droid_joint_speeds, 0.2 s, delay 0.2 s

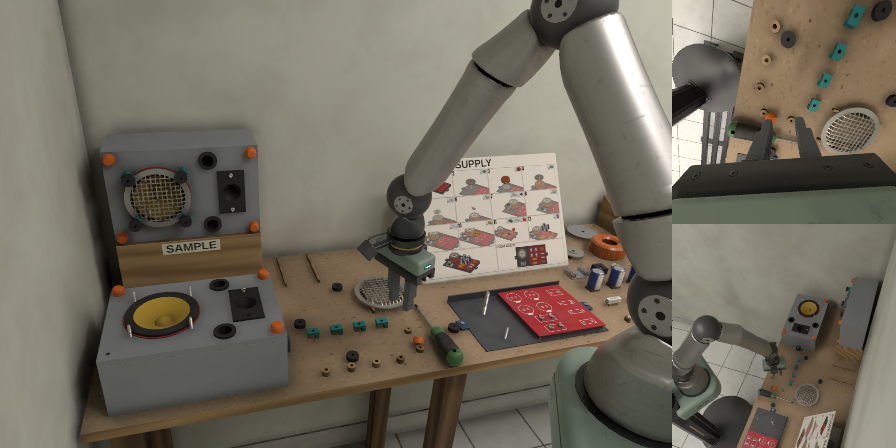R joints 39 31 14 124 -25 27 -61, 402 -204 113, -2 -7 -100, 83 -55 2, 28. Torso joints 566. Base. Camera 295 597 670, 26 -85 -45, -95 -31 4

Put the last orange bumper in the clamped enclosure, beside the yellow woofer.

[0.15, 0.12, 0.07, 0.04, -0.28, 0.00, -0.53, 0.75, 0.000, 0.000, 0.000, 0.00]
